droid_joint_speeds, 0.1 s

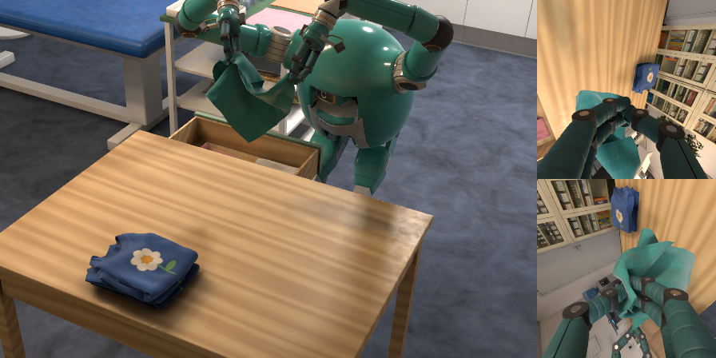R joints 137 73 -51 95 -94 75 47, 629 -122 1158, 73 43 -52, -59 1 -81, 0, tips 0 -6 143, 12 7 145, -12 7 145. L joints 169 58 -94 80 -78 77 56, 626 62 1147, 65 -19 -74, 76 3 65, 0, tips 0 4 145, 12 -3 147, -12 -4 147. Torso joints 270. Base. Camera 2224 766 1978, -75 -36 -55, -45 89 2

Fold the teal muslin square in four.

[-0.15, 0.09, 0.04, 0.15, 0.01, -0.18, -0.01, 1.00, 0.000, 0.000, 0.000, 0.000, 0.000, 0.000, 0.000, 0.000, 0.000, 0.06, -0.43, 0.16, -0.54, -0.34, 0.65, -0.24, 1.00, 0.000, 0.000, 0.000, 0.000, 0.000, 0.000, 0.000, 0.000, 0.000, -0.014, 0.000, 0.000, 0.00]
